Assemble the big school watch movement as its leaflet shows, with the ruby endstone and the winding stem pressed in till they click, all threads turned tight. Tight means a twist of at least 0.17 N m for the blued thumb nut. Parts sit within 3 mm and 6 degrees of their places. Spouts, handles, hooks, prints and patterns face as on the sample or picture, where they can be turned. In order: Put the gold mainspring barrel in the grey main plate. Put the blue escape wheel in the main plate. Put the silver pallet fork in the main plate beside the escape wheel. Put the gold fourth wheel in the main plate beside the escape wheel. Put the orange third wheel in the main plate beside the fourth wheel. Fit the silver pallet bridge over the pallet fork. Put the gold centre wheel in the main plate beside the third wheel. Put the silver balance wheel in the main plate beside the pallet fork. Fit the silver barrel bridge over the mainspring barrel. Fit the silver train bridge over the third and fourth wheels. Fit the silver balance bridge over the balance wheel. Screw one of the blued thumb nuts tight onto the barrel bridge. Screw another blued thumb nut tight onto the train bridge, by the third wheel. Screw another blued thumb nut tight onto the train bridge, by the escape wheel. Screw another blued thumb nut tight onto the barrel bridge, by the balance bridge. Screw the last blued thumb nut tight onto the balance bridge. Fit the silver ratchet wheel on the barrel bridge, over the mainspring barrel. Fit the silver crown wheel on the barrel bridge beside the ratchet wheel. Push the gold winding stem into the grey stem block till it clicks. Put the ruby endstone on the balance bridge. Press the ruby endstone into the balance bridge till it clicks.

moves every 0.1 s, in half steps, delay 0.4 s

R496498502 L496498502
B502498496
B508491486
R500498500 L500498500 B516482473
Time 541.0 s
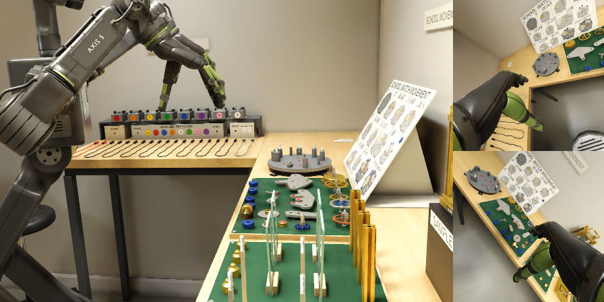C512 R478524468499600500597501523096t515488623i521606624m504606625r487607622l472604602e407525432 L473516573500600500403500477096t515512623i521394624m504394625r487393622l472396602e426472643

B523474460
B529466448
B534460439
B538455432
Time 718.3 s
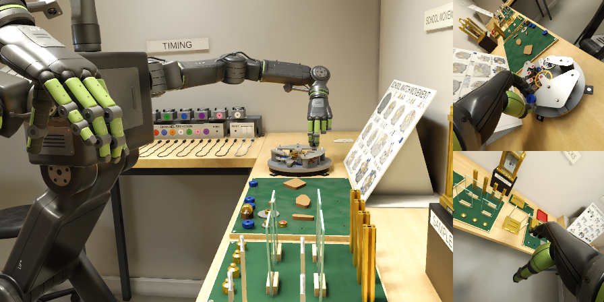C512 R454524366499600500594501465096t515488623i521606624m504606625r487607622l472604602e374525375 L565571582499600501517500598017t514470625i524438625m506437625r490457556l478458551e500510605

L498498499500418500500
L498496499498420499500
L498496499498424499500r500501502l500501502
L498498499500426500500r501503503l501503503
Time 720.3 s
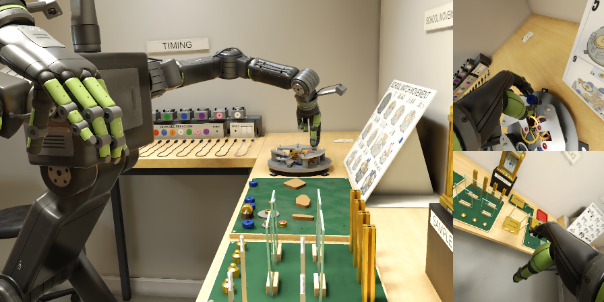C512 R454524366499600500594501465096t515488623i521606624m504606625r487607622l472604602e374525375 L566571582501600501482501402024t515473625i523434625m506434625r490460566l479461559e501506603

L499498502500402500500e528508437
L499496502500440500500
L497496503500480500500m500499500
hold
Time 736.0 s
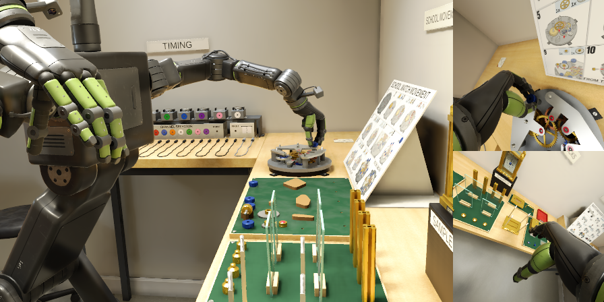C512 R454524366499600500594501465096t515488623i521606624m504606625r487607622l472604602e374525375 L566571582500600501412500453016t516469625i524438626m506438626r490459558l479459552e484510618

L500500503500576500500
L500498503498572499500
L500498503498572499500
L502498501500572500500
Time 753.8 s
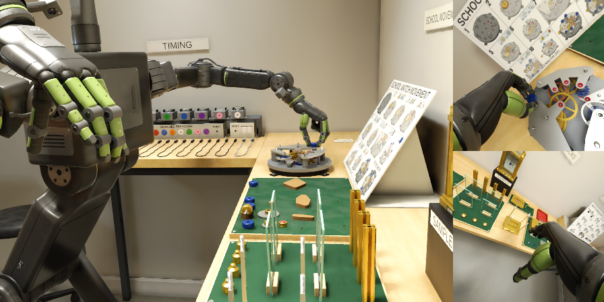C512 R454524366499600500594501465096t515488623i521606624m504606625r487607622l472604602e374525375 L566572582500600501407500537013t521469624i524438626m505442624r490458556l478458551e475514623

L498500499502522501500
L498500499502538501500t487471487
L498500499500536500500
L498500499500528500500
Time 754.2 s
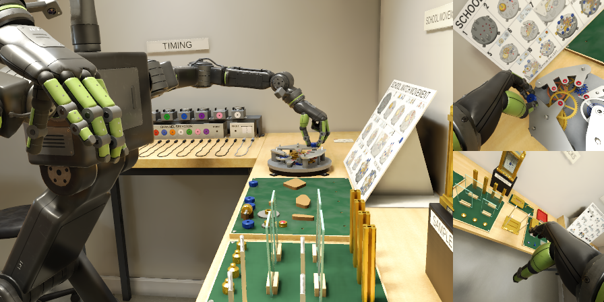C512 R454524366499600500594501465096t515488623i521606624m504606625r487607622l472604602e374525375 L566572582500600500408500539013t520468624i524439626m505442624r490457556l478458551e475514623

L498498499500518500500
hold
hold
L498494499500498500500t494478492i498515495m501508497
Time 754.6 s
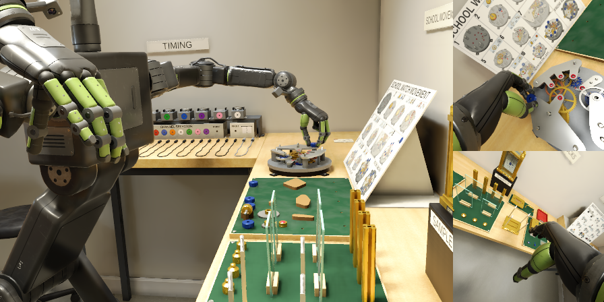C512 R454524366499600500594501465096t515488623i521606624m504606625r487607622l472604602e374525375 L566572582499600501417499556013t520468624i524439626m505442624r490457556l478458551e477514622

L498490499500494500500t496493498i499505499m500503499
L498482499500484500500t500501500i500499500m500499500
L498478499500470500500t499503500i499497500m500497500
L498478499500450497500t499505499i499496499m500495499
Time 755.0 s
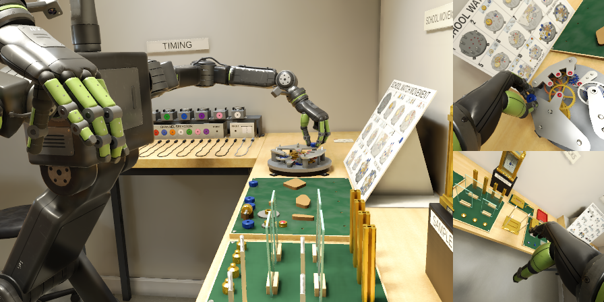C512 R454524366499600500594501465096t515488623i521606624m504606625r487607622l472604602e374525375 L566572582499600501421499561013t520468624i524439626m505442624r490457556l478458551e477514622

L496490499501434498500t497505500i499494499m501494500r500502504l500501504
L497498500500426500500t496503500i500496499m501495500r500501504l500501503
L500500500499420502500i500499500r500502507l501502506
L503500500499414502500t497499500l500500503
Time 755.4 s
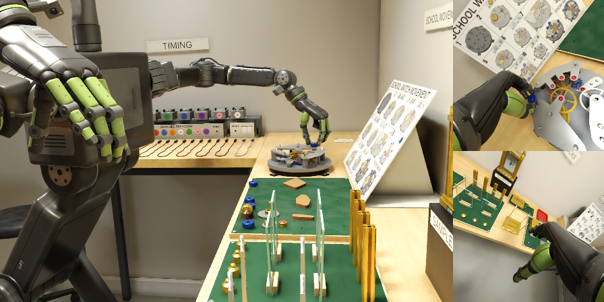C512 R454524366499600500594501465096t515488623i521606624m504606625r487607622l472604602e374525375 L566570582499600501413499550017t521470624i524437626m505440625r490457556l478458551e476514623

L500500500500408500500r500500504l500500503
L500498500500402500500m501499501r500500502l500500502e561478459
L500498500500400500500r500500502
L500502500503420500500r500500502
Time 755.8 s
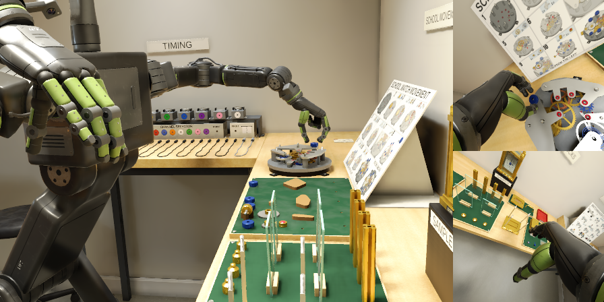C512 R453524366499600500594501465096t515488623i521606624m504606625r487607622l472604602e374525375 L566569582500600500400500491027t517474624i523432625m506433625r490459562l478460556e478513622

L497516500502460501500l501500501
L499516502r500500501
hold
Ll500501501
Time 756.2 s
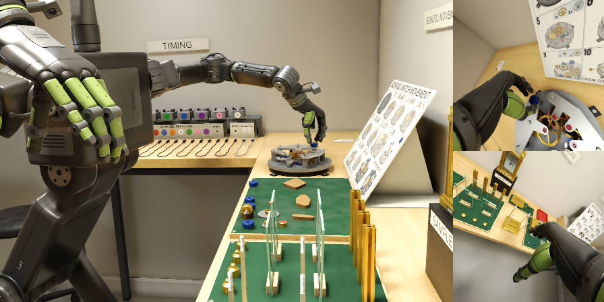C512 R454524366499600500594501465096t515488623i521606624m504606625r487607622l472604602e374525375 L566569582501600500430501428026t515473624i523432626m506432626r490460565l478460558e491509613

hold
hold
Lt500496501i500506500m500506500
hold
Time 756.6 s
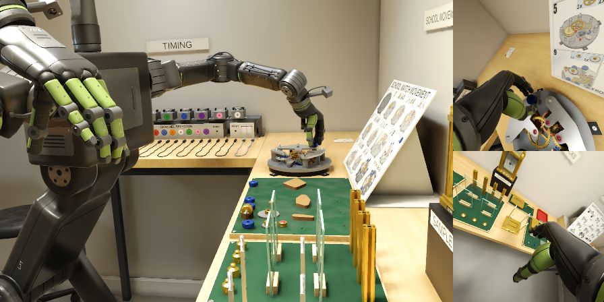C512 R454524366499600500594501465096t515488623i521606624m504606625r487607622l472604602e374525375 L566571582501600501438501421026t515473624i523433626m507432626r490460566l479460559e492510612

L499498502500502500500t500495500i500506500m500506500
Lt500499499i500504499m500506499
L497500500500502500500t500491497i500504498m500504498
L497500500500504500500t501479494i499509497m499509496r500500497l501499498
L498500499500512500500t503469488i498514495m499513493
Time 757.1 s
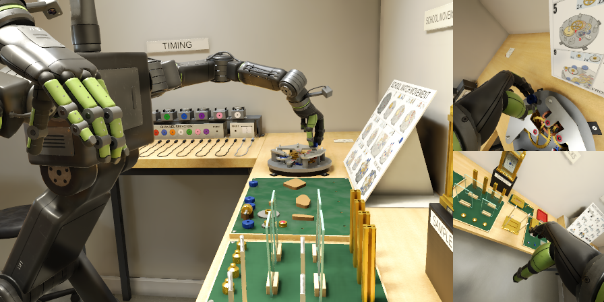C512 R454524366499600500594501465096t515488623i521606624m504606625r487607622l472604602e374525375 L566571582501600501438501422020t515471625i523437626m507437626r490460566l479461560e492510612

L499502502500526500500t503468487i497515495m499514493r500500497l501500497
L499502502500552500500i497516494m499515493r500500497l500500497
L500500500500572500500
L500502500498582499500t500470487m500513494r500500497l500500498
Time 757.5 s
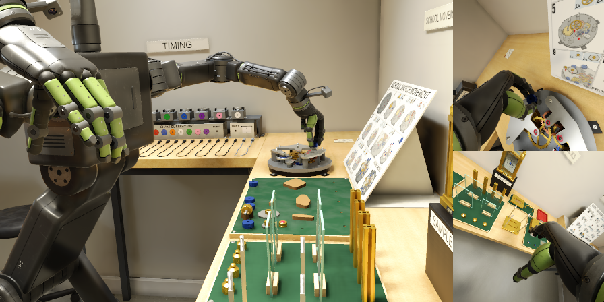C512 R454524366499600500594501465096t515488623i521606624m504606625r487607622l472604602e374525375 L566572582500600501436501423016t515470624i524438625m506439626r490460566l479461559e492510612

L500500500498584499500t497470487r500500497l501499498
L501500498500584500500
L501500496500576500500t489472488i497519493m500509495r500499497l500499498
L500498497500548497500
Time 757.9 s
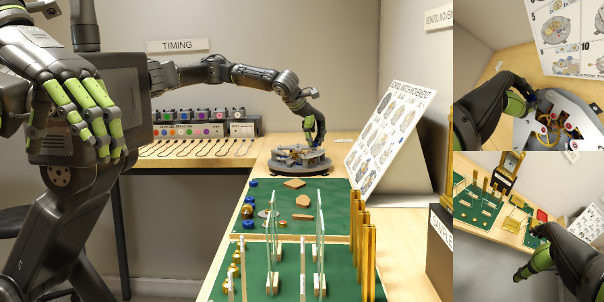C512 R454524366499600500594501465096t515488623i521606624m504606625r487607622l472604602e374525375 L566572582500600501410500456013t521468624i524438625m505441624r490460561l479461555e482513620

Lt485474488i497517493m500510495l500500498
L498498499500504500500t484474488i496516494r499499499l500499498
hold
Lt484473488m501511495r499499499
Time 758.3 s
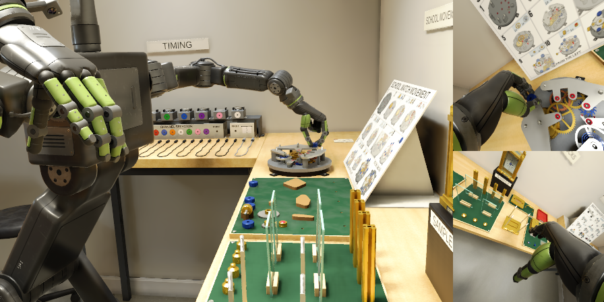C512 R454524366499600500594501465096t515488623i521606624m504606625r487607622l472604602e374525375 L566572582499600501400499507010t527465623i524439625m505442624r491459559l479460553e476514623

L501498498500504500500
L501500498500520500500t482473488r500499499
L500500500500536500500
L498500499500536500500
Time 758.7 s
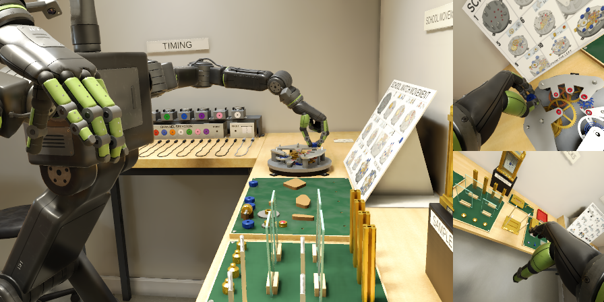C512 R454524366499600500594501465096t515488623i521606624m504606625r487607622l472604602e374525375 L566572582500600500401500514010t525466623i524439626m504442624r490458557l478458551e475514623

L500500497500528500500
L500500497500518500500
hold
L501500506i498511495m501514493
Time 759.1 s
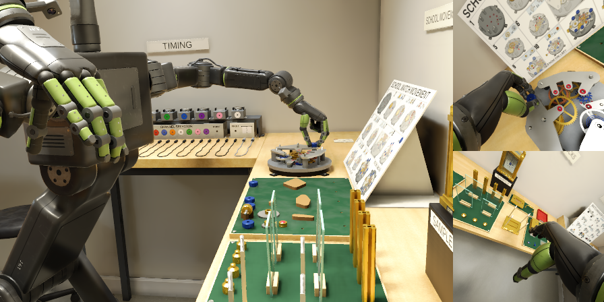C512 R454524366499600500594501465096t515488623i521606624m504606625r487607622l472604602e374525375 L566572582500600500405500530011t525466624i524438626m504443624r490457556l478458551e475514623

Li499507497m500516492
L504500514t495480492i500503499m500513494
L506496515501496498500t497493498i500500501m500505498
L506490515501492498500t501501500i500498501m499500500
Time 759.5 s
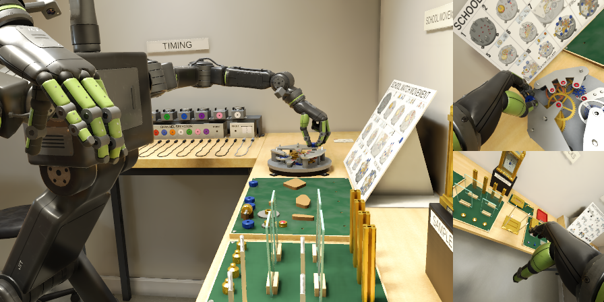C512 R453525365499600500594501465096t515488623i521606624m504606625r487607622l472604602e374525375 L565572580499600500408499540009t518466624i523446623m505438626r490457556l478458551e476514623

L504484514502480501500t500503500i500496500m499498500
L503480513500466500500t499505500i500495500m499496500
L500486510500446500500t496506500i500492500m500494499r500500503l500501504
L497494503500430500500i500491501m501497499r500501504l500501503
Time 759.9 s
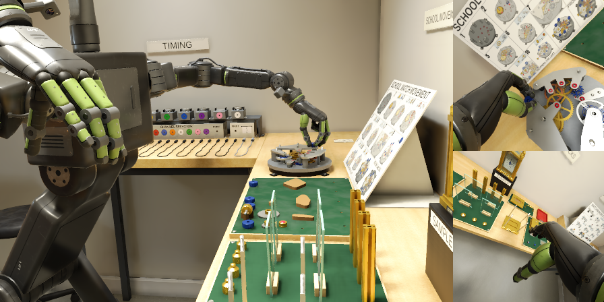C512 R453524366499600500594501465096t515488623i521606624m504606625r487607622l472604602e374525375 L565572580500600500408500539010t519467624i523446624m506437626r490457556l478458551e475514623

L498496499502418501500t497502500r500502507l501502506
L501498498502408501500i500497501m501501500r500501504l500500503e546484475
L501498498500402500500r500499504l500500503
Re497500500 L500498500500398500500r500500502l500500502e571476454
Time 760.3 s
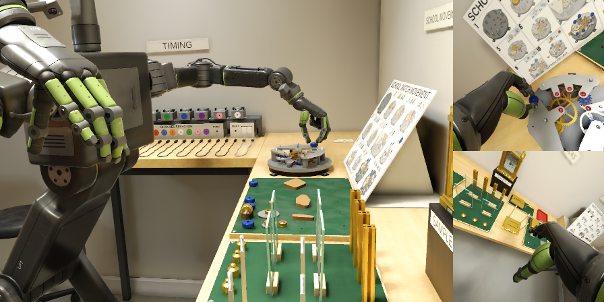C512 R454524366499600500594501465096t515488623i521606624m504606625r487607622l472604602e374525375 L566569582499600500400499509023t517473624i523438624m505432626r490458557l478459553e476514623

L499506502502414501500r500500502
L499510502503454500500
L496516502r500501501l500500501
L497510503r500501501
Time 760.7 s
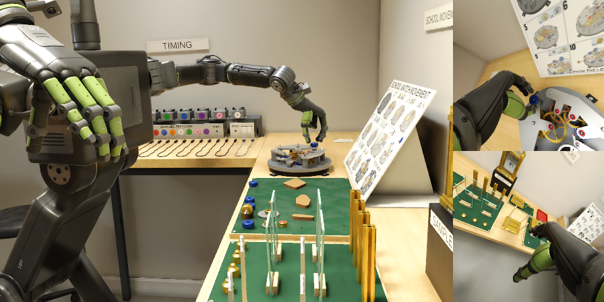C512 R454524366499600500594501465096t515488623i521606624m504606625r487607622l472604602e374525376 L566569582500600499418500443026t515474624i523433625m506432625r490458563l478460557e488511616

hold
Lr500500501
Ll501501501
Lt500495500i500505500m500505500
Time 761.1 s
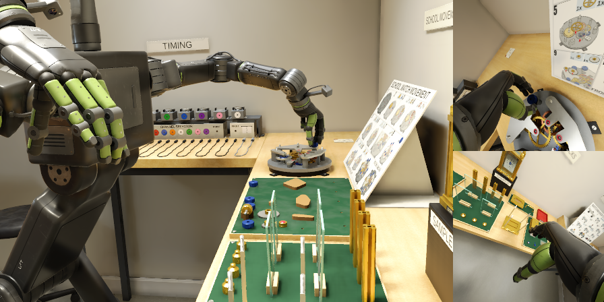C512 R454524366499600500594501465096t515488623i521606624m504606625r487607622l472604602e374525375 L566571582501600501438501422026t515474624i523433625m506432625r490459565l478460559e492510612

hold
Lt500495500i500505500m500505500
Lt500501500i500501500m500505500
L499498502500502500500t500501500m500505500
Lt501489497i499506498m500504498r500500499l500500499
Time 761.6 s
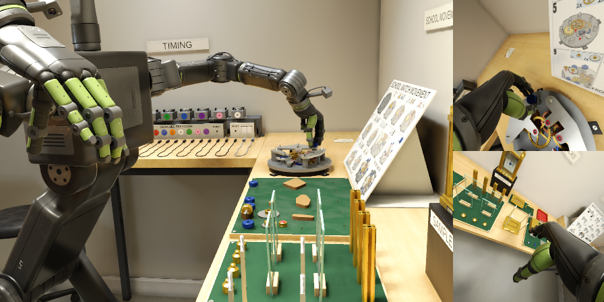C512 R454524366499600500594501465096t515488623i521606624m504606625r487607622l472604602e374525375 L566572582500600501438501422022t515472624i524435626m506435625r490460566l479461560e492510612

L498498499500508500500t502477492i498511496m499508495r500500497l500500497
L498500499500518500500t502475491i498511496m499508495l501500497
L497500500500534500500m500509496r500500497
L499500502498560499500t502478493i499511497r500500497l501499497
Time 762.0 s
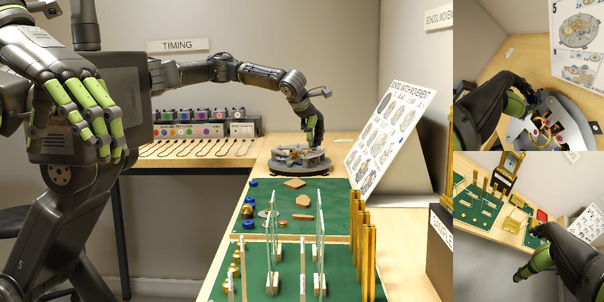C512 R454524366499600500594501465096t515488623i521606624m504606625r487607622l472604602e374525375 L566572582500600501437501422018t515471625i524437626m506439626r490460566l479461560e492510612

L499500502498578499500t501478492i499513496m500509496
L500500500500582500500t498474490i498515495m499510496r500500497l500500498
L501500498500584500500t495472489i497517494r500500497l500500498
L501500498500582500500t493472488i497518493m500510495l500500498
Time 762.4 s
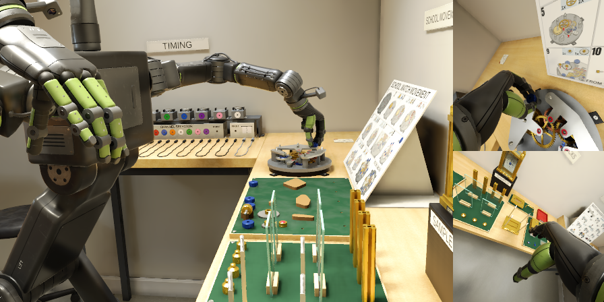C512 R454524366499600500594501465096t515488623i521606624m504606625r487607622l472604602e374525376 L566572582500600501423501436015t517468624i523437625m506439625r490460563l479461557e489511615

L503498497500566497500t491472488i497519493m501508496r500499497l500499498
L502496494500534497500t491473488m501506497
hold
L501496493500504500500t488473488i498521492m501504497r499499499l500499499
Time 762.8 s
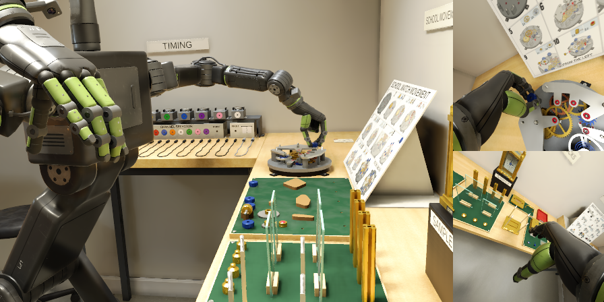C512 R453524366499600500594501465096t515488623i521606624m504606625r487607622l472604602e374525376 L565572582499600501400499492012t523467624i524436626m504443623r490460559l479460554e478513622

hold
Lt486473488i498520493m501506497r500499499l500499499
Lt494485495i498511497m500504498
Lt501498499i499499500m500502499r500501500l500501500
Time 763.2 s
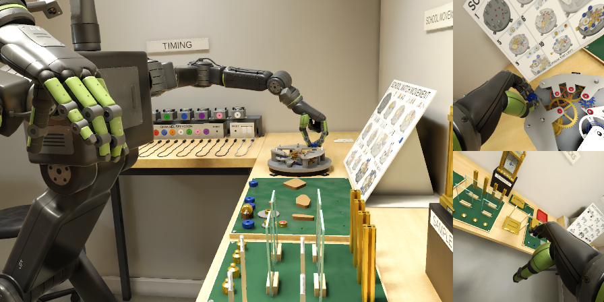C512 R454524366499600500594501465096t515488623i521606624m504606625r487607622l472604602e374525376 L566572583500600501401500514012t524467624i523436626m505443623r490459557l479459552e475514623

L501494496t501502500i498496500m500500499r500501501l500501501
L501492496t501504500i499495500m500497500
L501486496t500504500i499495500m500496500
L498478496i499497500
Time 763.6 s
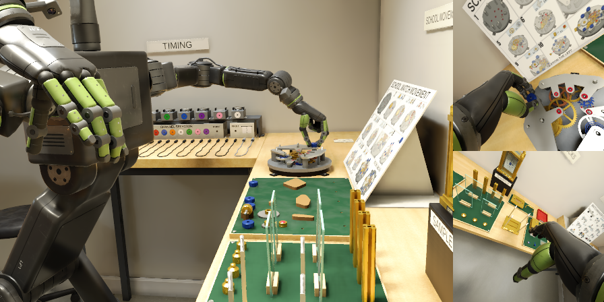C512 R453524366499600500594501465096t515488623i521606624m504606625r487607622l472604602e374525375 L566572582500600501401500514013t523468624i525437626m505441624r490458556l478459551e475514623

L496474499t499501500m500498500
L499472502t495501500i500501500m501497501r500500503l500500502
L499478502t493501500i500502500m501497501l501501505
L499488502t493501500m501497501r499499505
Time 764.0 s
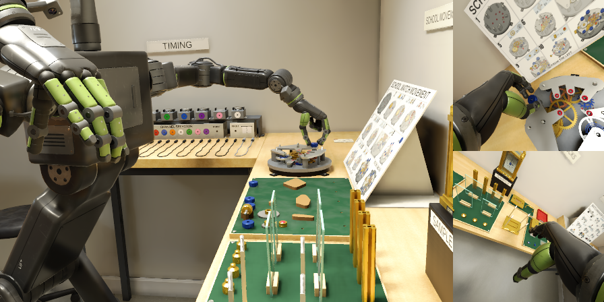C512 R454524366499600500594501465096t515488623i521606624m504606625r487607622l472604602e374525375 L566570582500600501401500515022t524472624i524431626m505438624r490459557l478459552e475514623

Lr500501505
Lr500501505l500500502
Lt499500500l500500502
L495498491500498500500t499502500i500498499m500497500r500500502
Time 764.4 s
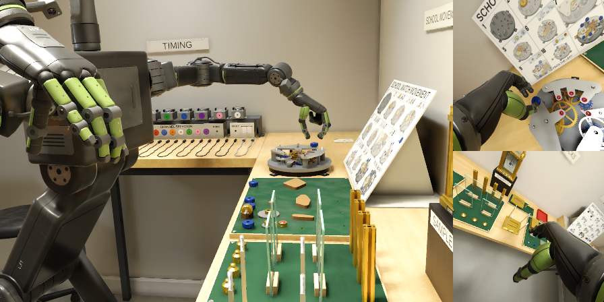C512 R454524366499600500594501465096t515488623i521606624m504606625r487607622l472604602e374525375 L566565582500600501401500515024t519473624i523432626m506435625r490459560l478460555e475513623

L481498472500492500500
L469496452500488500500i500498500l501500501
L459496439500484500500
L451496427500482500500
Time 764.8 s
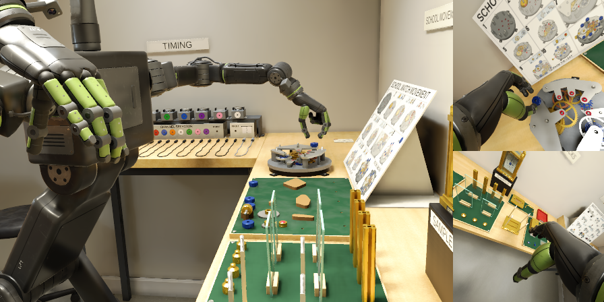C512 R454524366499600500594501465096t515488623i521606624m504606625r487607622l472604602e374525375 L566565582500600501401500514025t516473624i523433626m506434625r490460565l478460558e475513623

L446498415499478502500
L441498408499476502500
L440498405500476500500
L440500405500476500500e568482455
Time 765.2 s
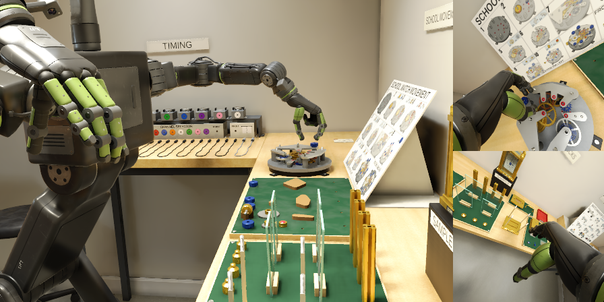C512 R454524366499600500594501465096t515488623i521606624m504606625r487607622l472604602e374525376 L559565571500600501400500504029t515475624i523431625m506431625r490460566l479460559e476513623

L441502408499474502500
L441502408499474502500
L439504407500476503500
L441506408500476503500e587488390
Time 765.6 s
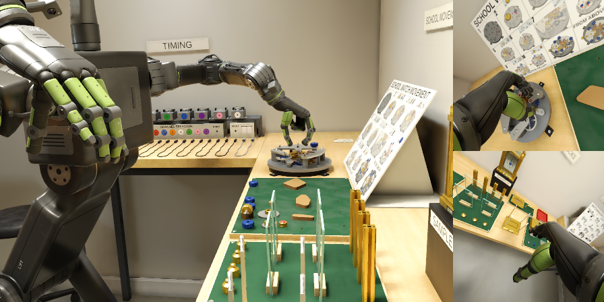C512 R454524366499600500594501465096t515488623i521606624m504606625r487607622l472604602e374525376 L546565550501600500401501487029t515475624i523431625m506431625r490460566l479460559e484512618

L441510408500474500500e581488378
L441514408500474500500e570480363
L441516408499476502500e553464355
L442516409499476502500e535454348
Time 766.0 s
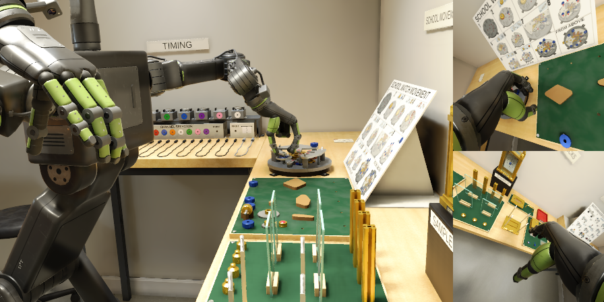C512 R454524366499600500594501465096t515488623i521606624m504606625r487607622l472604602e374525376 L532566527501600500406501467029t515475624i523431625m506431625r490460566l479460559e507508596

L441516411500476500500e518452347
L443518415500476500500e500460351
L449520423497478500500e486468368
L463522441497484500500e484480405
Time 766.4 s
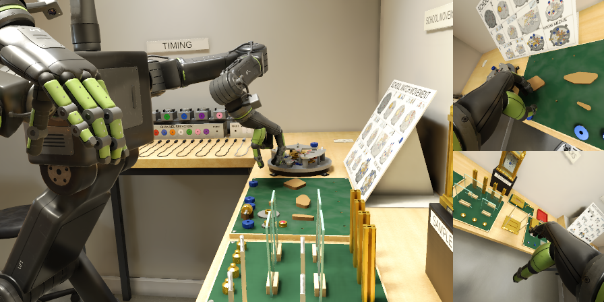C512 R454524366499600500594501465096t515488623i521606624m504606625r487607622l472604602e374525375 L520569509501600500412500452029t515475624i523431625m506431625r490460566l479460559e518504573

L478524470e490500446
L492520491499498502500
L499510502
hold
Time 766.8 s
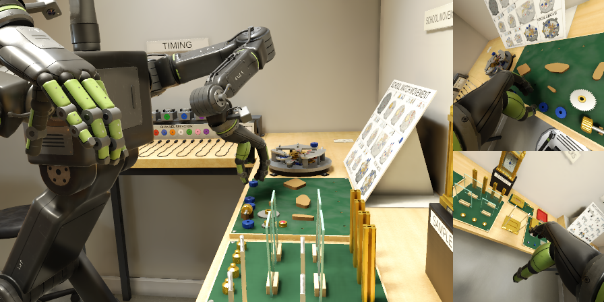C512 R454525365499600500594501465096t515488623i521606624m504606625r487607622l472604602e374525376 L509574491501600499422501438029t515475624i523431625m506431625r490460566l479460559e519495541

hold
hold
L497514503
L499530504
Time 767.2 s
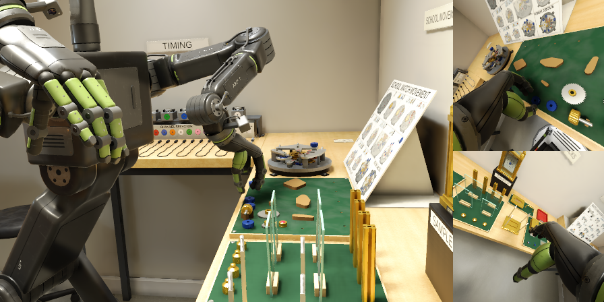C512 R454524366499600500594501465096t515488623i521606624m504606625r487607622l472604602e374524375 L507577489500600499423500436029t515475624i523431625m506431625r490460566l479460559e517496534

L501532506
L500522503
L499512502
hold
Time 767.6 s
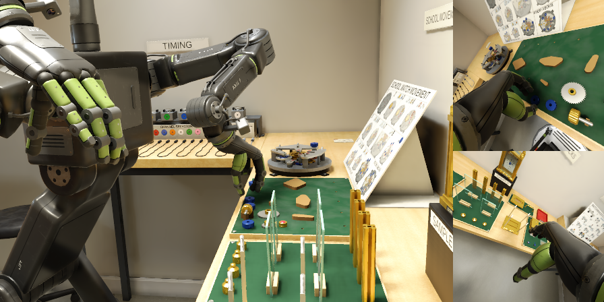C512 R454525366499600500594501465096t515488623i521606624m504606625r487607622l472604602e374525375 L507581489500600499423500436029t515475624i523431625m506431625r490460566l479460559e518498533

hold
hold
hold
hold
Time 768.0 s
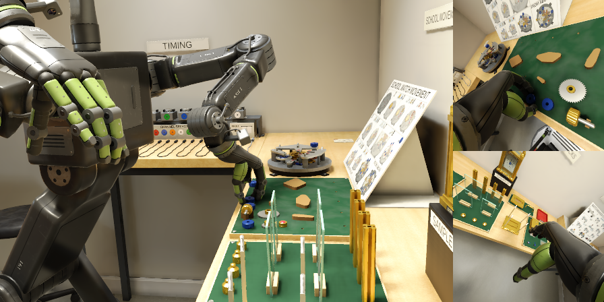C512 R454525366499600500594501465096t515488623i521606624m504606625r487607622l472604602e374525375 L507584489500600499423500437029t515475624i523431625m506431625r490460566l479460559e518501532

L501498506
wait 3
Lt500496500i500505500m500504500
hold
Li500505500m500504500
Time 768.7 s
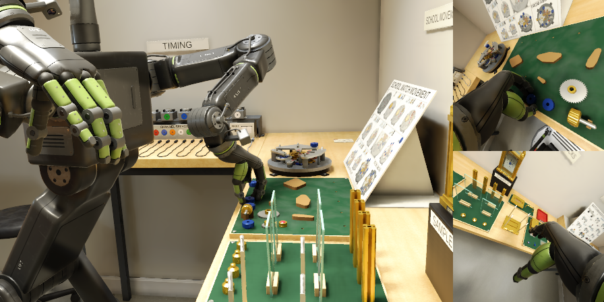C512 R454524366499600500594501465096t515488623i521606624m504606625r487607622l472604602e374525375 L507584489500600499423500436029t515475624i523431625m506431625r490460566l479460559e518500533

Lt500497500i500505500m500504500
Lt500497500i500506500m500504500
Lt500502500i500500499m500504500
Li500499499m500505500
Lt500499500i500501499m501500500
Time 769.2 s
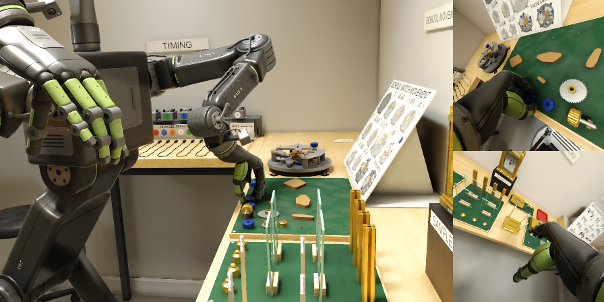C512 R454524366499600500594501465096t515488623i521606624m504606625r487607622l472604602e374525375 L507584489500600499423500436021t515472624i523436626m506435625r490460566l479460559e518500533

Lt500493499i500505500m500500499r500500499
Lt500492499r500500497l500500498
Lt500495499
Lm500502500r500500497l500500497
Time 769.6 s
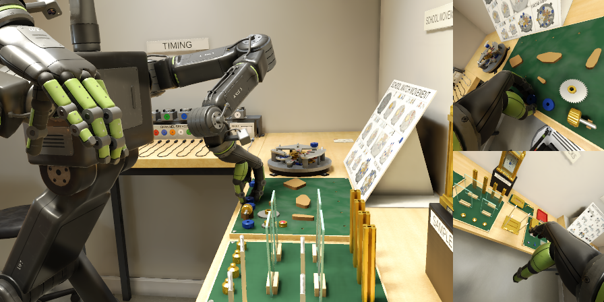C512 R454524366499600500594501465096t515488623i521606624m504606625r487607622l472604602e374525375 L507584489500600499423500436021t515474624i524437625m506439625r490460566l479460559e518500533

L499496502t501495499r500500497
L499490502l500500498
L500484503t501494499i499504499m500502499r500499498l500499498
L499482504r500499498
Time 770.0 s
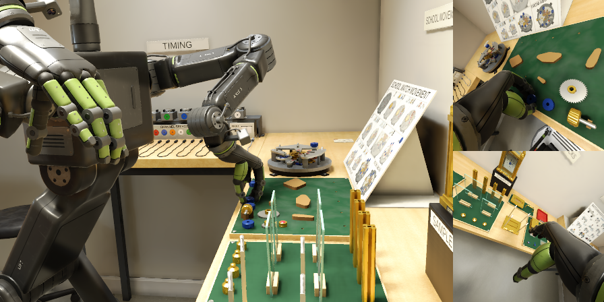C512 R454524366499600500594501465096t515488623i521606624m504606625r487607622l472604602e374525375 L507584489500600499423500436018t515471624i524438626m506438625r490460564l479460558e518500533

L497482503t501493499i499506499m500503499l500499498
L499482502i499506498r500499498
L500486503t501492498
L500492503
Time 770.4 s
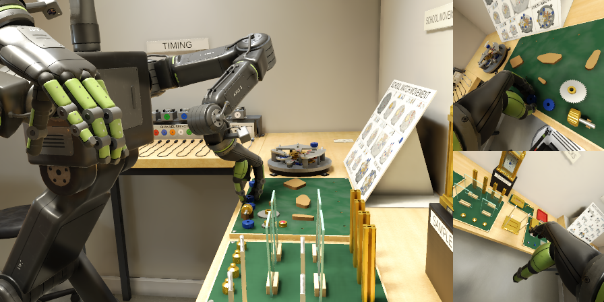C512 R454525366499600500594501465096t515488623i521606624m504606625r487607622l472604602e374525375 L507582489500600499423500436018t515471624i524438626m506439625r490460561l479460555e518499534

hold
hold
Lr499499499l500500499
L502492507
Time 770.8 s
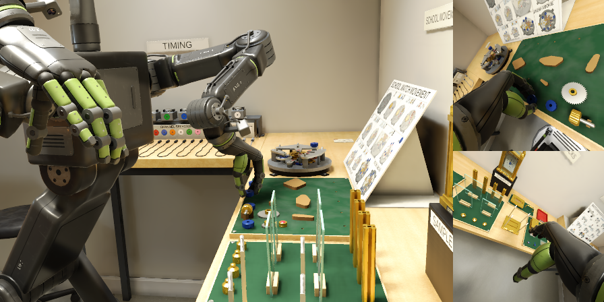C512 R454524366499600500594501465096t515488623i521606624m504606625r487607622l472604602e374525375 L507579489500600499423500437017t515472625i524439626m506439625r490459559l478459553e518498534

L507478513
L522468533500502500500t501491498
L542466560i499506498r500500499e502466574
L555466578500502500500
